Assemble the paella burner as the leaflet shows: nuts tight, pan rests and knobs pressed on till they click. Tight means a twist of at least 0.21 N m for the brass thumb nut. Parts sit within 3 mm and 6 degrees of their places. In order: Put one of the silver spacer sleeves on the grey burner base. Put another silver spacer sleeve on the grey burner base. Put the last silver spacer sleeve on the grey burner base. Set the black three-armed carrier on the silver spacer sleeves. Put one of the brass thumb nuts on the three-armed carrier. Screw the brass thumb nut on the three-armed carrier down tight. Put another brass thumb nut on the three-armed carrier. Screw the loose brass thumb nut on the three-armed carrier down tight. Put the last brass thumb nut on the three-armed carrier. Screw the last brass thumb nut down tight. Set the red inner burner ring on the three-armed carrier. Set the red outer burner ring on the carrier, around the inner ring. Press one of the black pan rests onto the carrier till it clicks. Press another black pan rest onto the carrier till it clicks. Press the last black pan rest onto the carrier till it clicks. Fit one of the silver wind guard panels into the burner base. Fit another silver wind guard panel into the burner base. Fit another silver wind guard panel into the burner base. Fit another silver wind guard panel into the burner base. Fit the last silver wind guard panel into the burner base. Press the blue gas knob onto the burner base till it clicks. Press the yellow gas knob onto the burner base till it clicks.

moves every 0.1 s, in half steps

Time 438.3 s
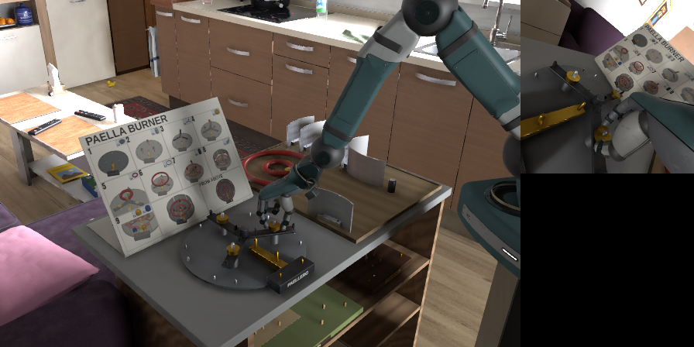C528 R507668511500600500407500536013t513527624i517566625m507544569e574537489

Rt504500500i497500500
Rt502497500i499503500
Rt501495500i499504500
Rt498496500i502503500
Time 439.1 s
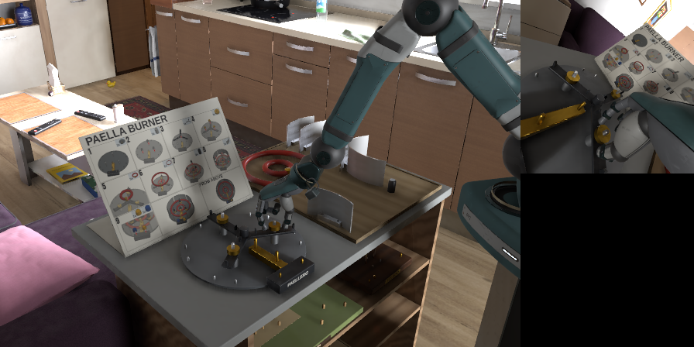C528 R507668511500600500407500536015t502526624i529567626m507544569e574537489

Rt500511499i500490498
Rt509513499i494487497
Rt511513498i493486496
Rt512508499i494490497
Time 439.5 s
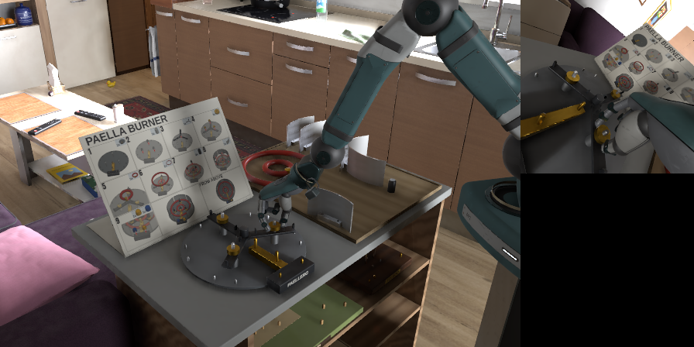C528 R507668511500600500407500536003t500534624i531559625m507544569e574537489

Rt512508499i493491496
R500500500500500500500t512508499i492491496
Rt513509498i492490496
Rt514510497i493490496
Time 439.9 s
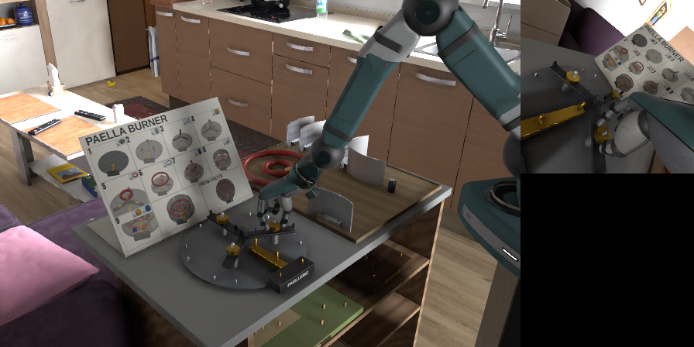C528 R507668511500600500407500536008t504530624i526562626m507544569e574537489

Rt514512496i493489495
Rt513513495i494488495
Rt511514495
Rt509515495
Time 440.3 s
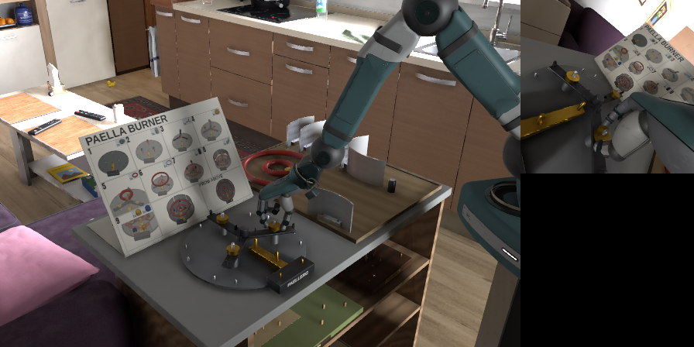C528 R507668511500600500407500536013t514527624i517566625m507544569e574537489

Rt504498500i498501500
Rt502495500i498504500
Rt500495500i499504500
Rt493497500i505502500
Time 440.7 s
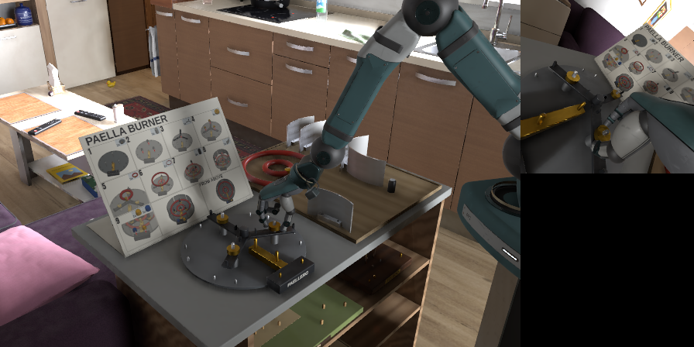C528 R507668511500600500407500536019t517523624i515570625m507544569e574537489

Rt486502500i512498500
Rt483507500i516494500
Rt487509500i513492500
Rt496510500i504491499
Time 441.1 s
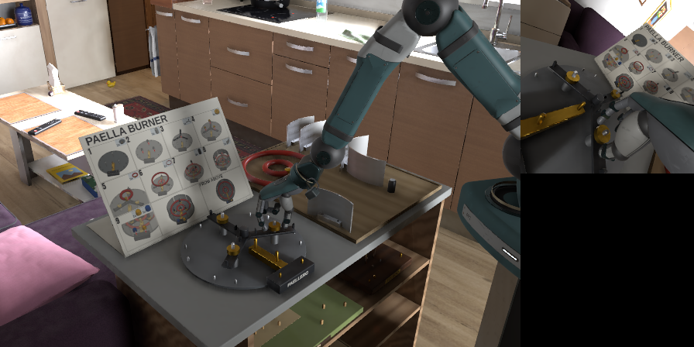C528 R507668511500600500407500536012t500527624i531565626m507544569e574537489

Rt505512499i496488497
Rt510514498i492486496
Rt512509499i493490497
Rt512508499
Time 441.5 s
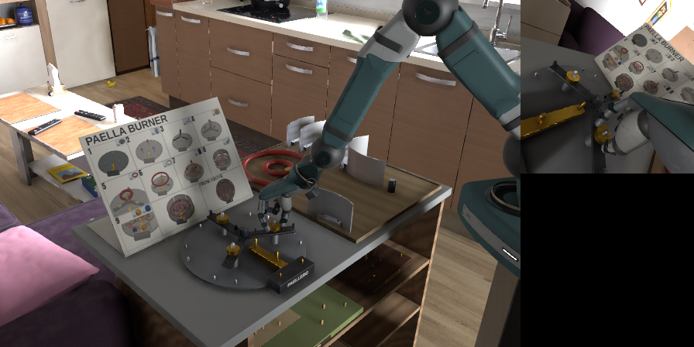C528 R507668511500600500407500536003t500534624i530559625m507544569e574537489

R500500500t512508498i493490496
Rt512509498i493490496
Rt513510497i493490496
Rt514512496i493489495
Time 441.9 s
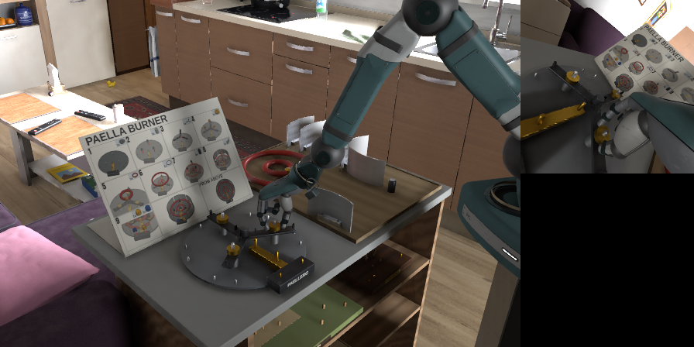C528 R507668511500600500407500536009t505529624i525563626m507544569e574537489

Rt513513496i493488495
Rt512514495
hold
Rt504499500i498501500
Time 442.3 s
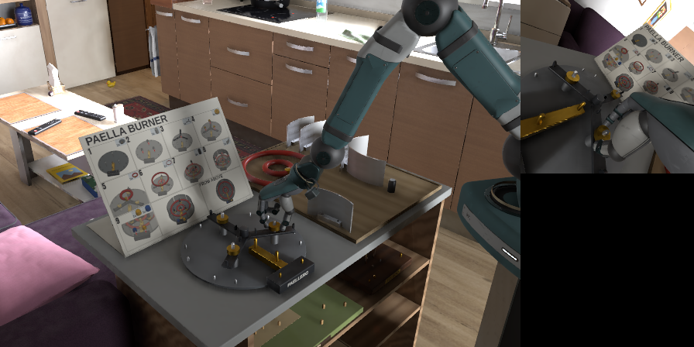C528 R507668511500600500407500536013t515527624i516566625m507544569e574537490

Rt502496500i498504500
Rt502495500i498504500
Rt497497500i502503500
Rt490500500i510500500
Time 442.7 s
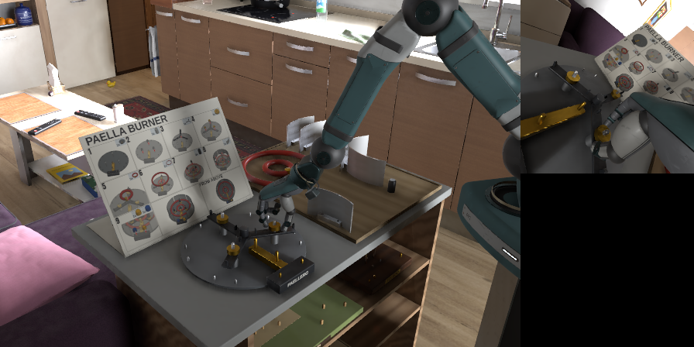C528 R507668511500600500407500536019t516523624i515570625m507544569e574537489

Rt483505500i515495500
Rt484508500i515492500
Rt492509499i508491499
Rt502511499i499489498
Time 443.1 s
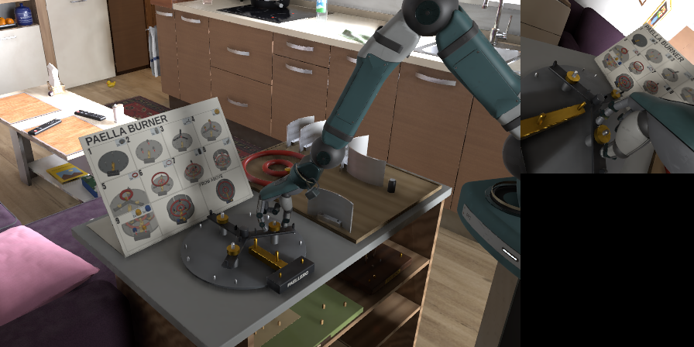C528 R507668511500600500407500536012t499528624i531564626m507544569e574537489

Rt509514499i493487497
Rt510513498i492487496
Rt512508500i494490497
Rt512508499i494490496
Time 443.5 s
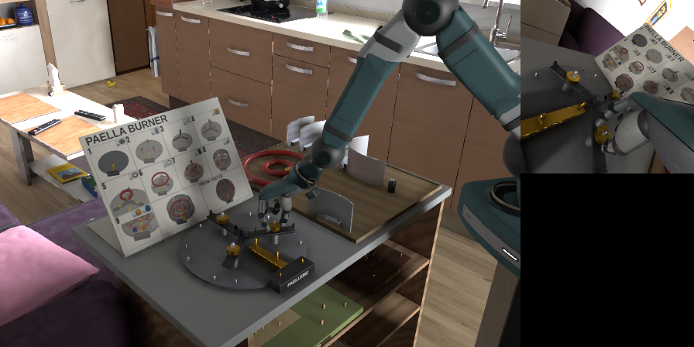C528 R507668511500600500407500536003t501533624i529559625m507544569e574537489

Rt513508498i493490496
Rt513509497i492490495
Rt514510496i492490495
Rt514512496i493489495
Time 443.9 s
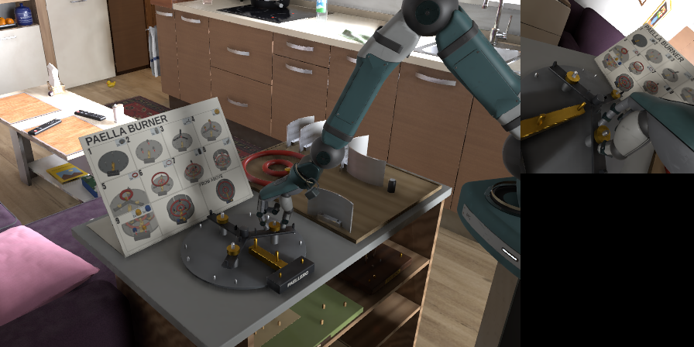C528 R507668511500600500407500536010t507529624i523564625m507544569e574537489

Rt513513496i494487496
hold
Rt508515495
Rt502498500i498502500
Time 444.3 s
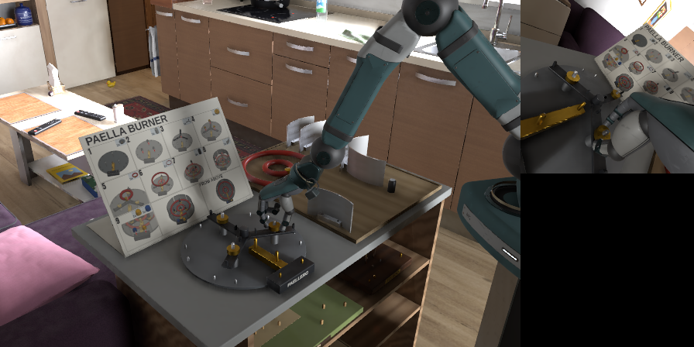C528 R507668511500600500407500536013t516527624i516566626m507544569e574537489

Rt501495500i499504500
Rt498495500
Rt492498500i507501500
Rt485502500i513497500
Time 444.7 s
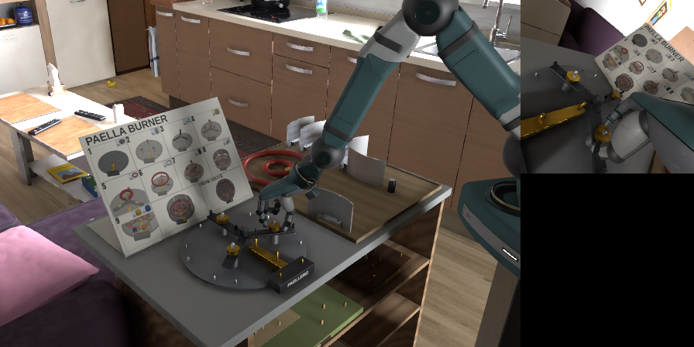C528 R507668511500600500407500536019t514523624i517570626m507544569e574537489

Rt483507500i516493500
Rt488509499i511492499
Rt498510499i503491498
Rt507513499i495488497
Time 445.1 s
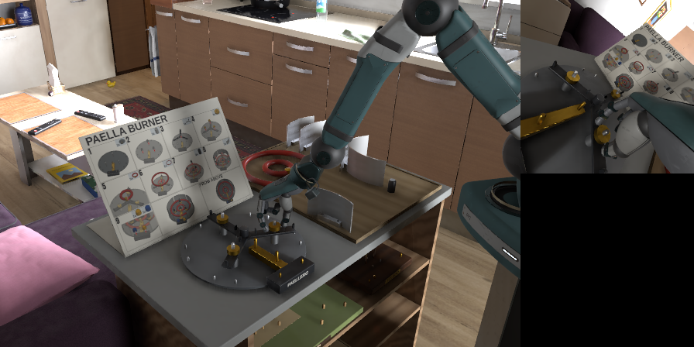C528 R507668511500600500407500536006t498531624i532561625m507544569e574537489

Rt511514498i492486496
Rt512509499i494490497
Rt512508499i494491497
Rt513508499i493491496
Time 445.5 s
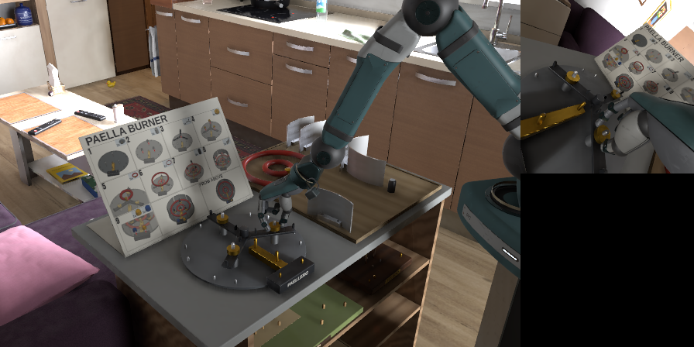C528 R507668511500600500407500536003t502533624i530559625m507544569e574537489

Rt512508498i492491496
Rt513509497i492490496
Rt513511496i493489495
Rt512513496i494488496
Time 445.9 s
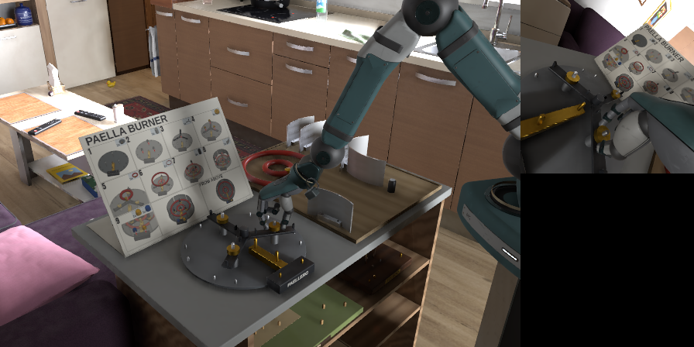C528 R507668511500600500407500536011t509528624i522564626m507544569e574537489

Rt511514496i495487496
hold
Rt504499500i498501500
Rt501496500i499504500
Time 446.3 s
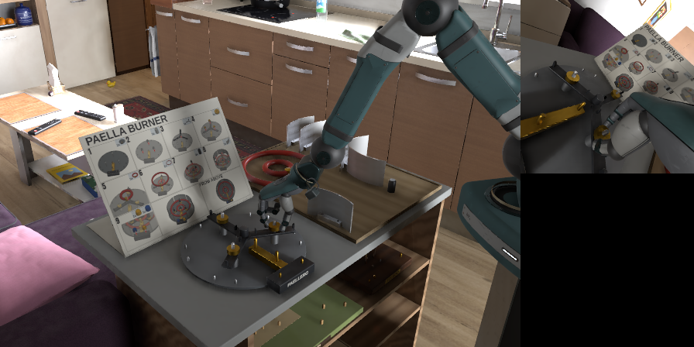C528 R507668511500600500407500536013t516527624i515567626m507544569e574537489

Rt500495499
Rt495496499i504502499
Rt488500500i511499500
Rt483506500i516495500
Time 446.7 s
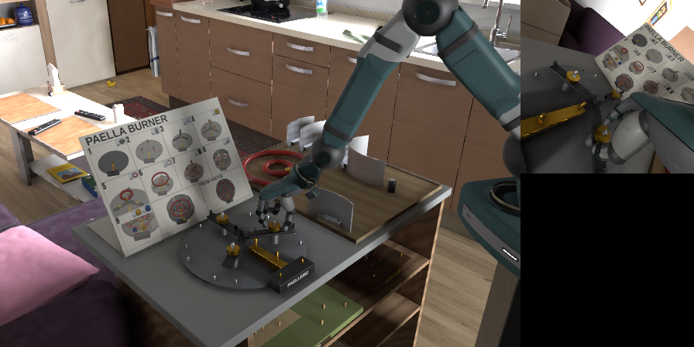C528 R507668511500600500407500536020t511522624i520570625m507544569e574537489

Rt485508500i514492500
Rt494510500i506491499
Rt504512500i497489498
Rt510514498i492486496
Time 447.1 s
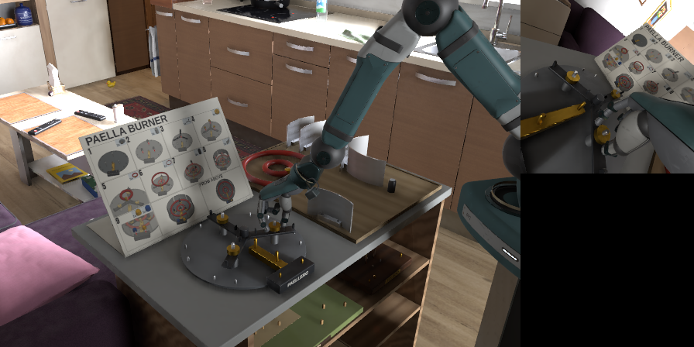C528 R507668511500600500407500536004t499533624i531560625m507544569e574537489

Rt512509499i493489497
Rt512508499i494490497
Ri494490496
Rt512509498i493490496
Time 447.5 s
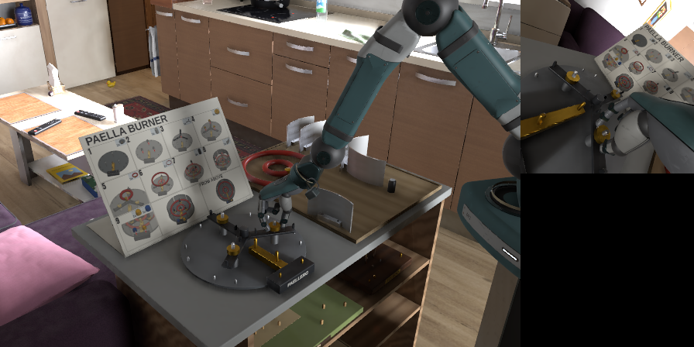C528 R507668511500600500407500536006t503531624i529560625m507544569e574537489

Rt513510497i492490496
Rt514511496i492490495
Rt513513495i493488495
Rt512514495i495487495
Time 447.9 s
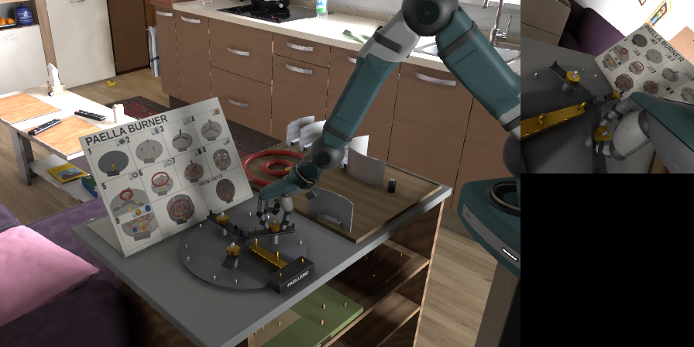C528 R507668511500600500407500536012t509528624i522565626m507544569e574537489

Ri497486496
Rt504500500i497500500
Rt502497500i498503500
Rt502495500i499504500
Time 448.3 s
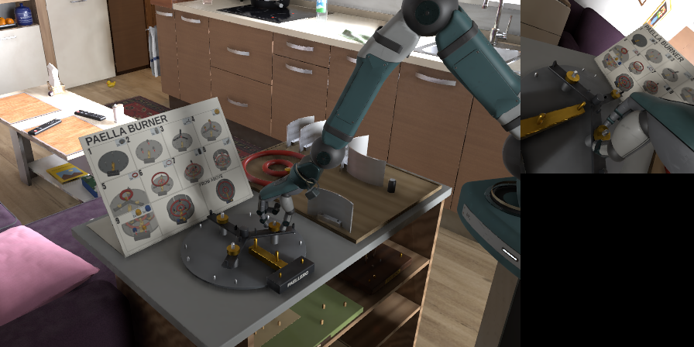C528 R507668511500600500407500536015t516525624i515568626m507544569e574537489

Rt498496500i501503500
Rt491499500i508501500
Rt484504500i514496500
Rt483508500i516492500
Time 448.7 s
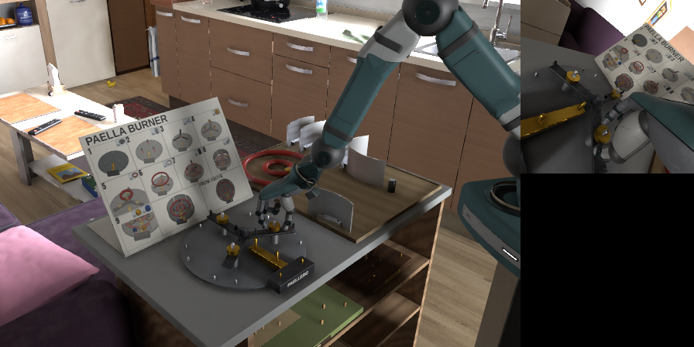C528 R507668511500600500407500536020t511522624i520570626m507544569e574537489

Rt490509499i510491499
Rt500511499i501490498
Rt509513499i494487497
Rt511513498i492487496
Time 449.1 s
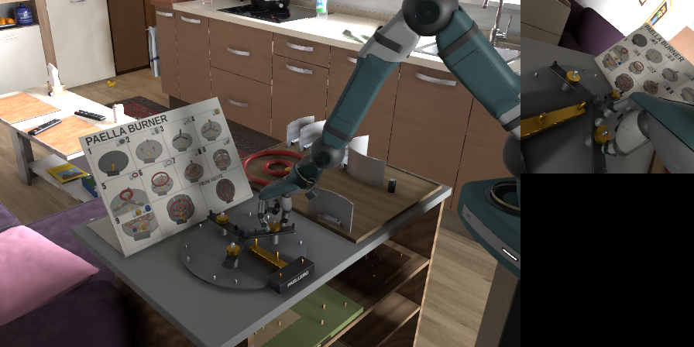C528 R507668511500600500407500536003t500533624i531559625m507544569e574537489

Rt511508500i493490497
Rt512508499
Rt512508498i493491496
Rt513509497i492490495
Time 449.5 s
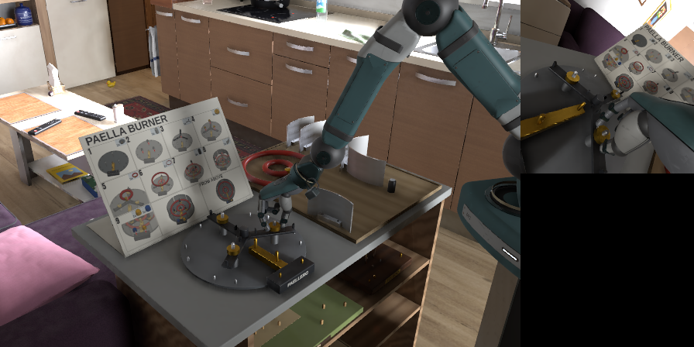C528 R507668511500600500407500536006t503531624i528561626m507544569e574537489

Rt514510496i492490495
Rt514512496i493489495
Rt512513496i494487496
Rt511514496
